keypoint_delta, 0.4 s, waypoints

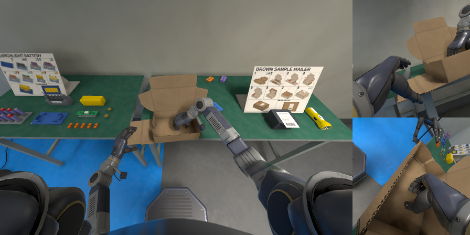R 38 626 397, 7 99 15, -99 9 -11, 34, tips 15 22 124, 21 69 125, 3 72 125, -13 73 122, -27 74 109. L -227 594 305, 43 57 70, 4 76 -65, 96, tips 15 12 123, 21 -106 124, 4 -106 125, -13 -106 122, -28 -104 102. Base. Head 0 53. Camera 646, 0 79 61, 100 0 0

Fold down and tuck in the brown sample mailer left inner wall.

R500508501509499499500502498t500501500i502508502m500500500r500500500l500500500 L498526504500500500500500500t500500500i500500500m500500500r500500500l500500500 B500500500 E499500
